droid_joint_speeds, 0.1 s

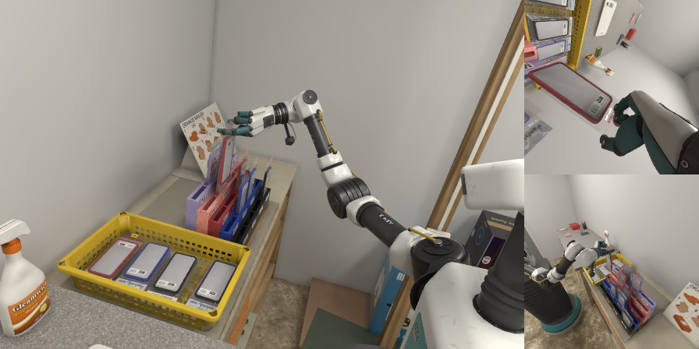R joints 69 58 64 96 -87 -131, 585 -545 1289, 98 0 -17, -2 99 -14, 39, tips 15 20 124, 21 42 63, 4 106 125, -10 38 59, -21 38 54. Torso joints 341. Base. Camera 283 418 1650, 16 -88 -45, -96 -25 13

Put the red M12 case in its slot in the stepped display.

[-0.06, 0.02, -0.07, 0.11, 0.04, -0.13, 0.75, 0.000, 0.000, 0.000, 0.000, 0.000, 0.000, 0.000, 0.000, 0.000, 0.000, 0.000, 0.000, 0.000, 0.000, 0.000, 0.000, 0.000, 0.000, 0.00]
